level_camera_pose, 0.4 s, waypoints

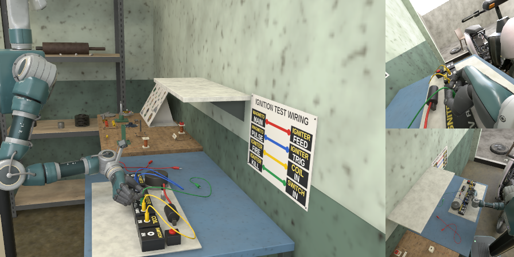R -149 514 1085, 86 45 -23, -23 -7 -97, 0, tips 18 37 105, 19 54 107, 6 44 71, -10 40 63, -21 39 57. Base. Camera 584, 0 25 97, 100 -2 0
R463628521586545477477493403000t500500500i500500500m500500500r500500500l500500500 B500500500

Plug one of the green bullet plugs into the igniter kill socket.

R462631521586545477477493403000t500503499i501495498m500500495r500500496l500500497
